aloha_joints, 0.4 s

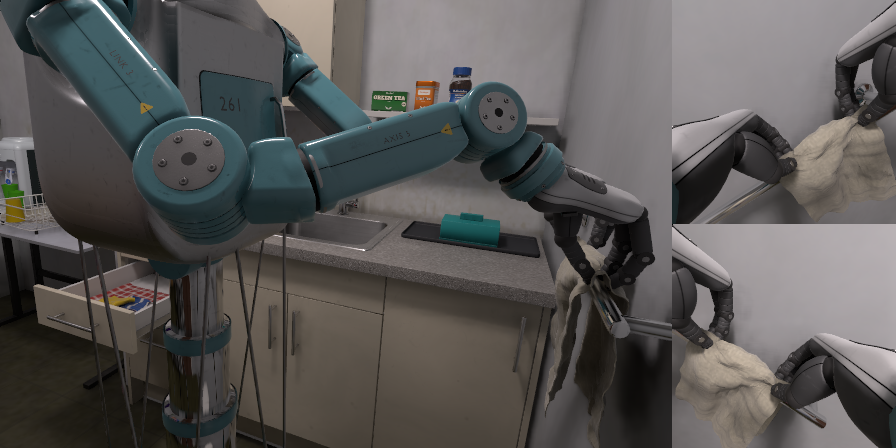R joints 47 12 -42 79 16 -60 44, 623 -64 552, 23 25 -94, 97 0 23, 0, tips 15 39 123, 21 54 125, 5 56 125. L joints 46 10 -40 78 14 -61 44, 623 58 552, 23 -24 -94, -97 0 -24, 0, tips 17 -41 123, 20 -56 125, 5 -56 124. Torso joints 550. Base. Camera 503 -581 706, -35 90 -25, 93 37 5
[0.807, 0.173, -0.698, 1.370, 0.241, -1.061, 0.765, 0.00, 0.017, -0.041, 0.123, 0.020, -0.056, 0.125, 0.005, -0.056, 0.124, 0.820, 0.208, -0.725, 1.378, 0.278, -1.051, 0.776, 0.00, 0.015, 0.039, 0.123, 0.021, 0.054, 0.125, 0.005, 0.056, 0.125, 0.550, 0.000, 0.000, 0.000]

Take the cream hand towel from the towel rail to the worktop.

[0.810, 0.175, -0.696, 1.381, 0.244, -1.073, 0.764, 0.00, 0.016, -0.051, 0.119, 0.020, -0.046, 0.121, 0.005, -0.054, 0.123, 0.821, 0.211, -0.722, 1.394, 0.280, -1.066, 0.777, 0.00, 0.016, 0.051, 0.119, 0.021, 0.045, 0.122, 0.005, 0.051, 0.123, 0.550, 0.000, 0.000, 0.000]
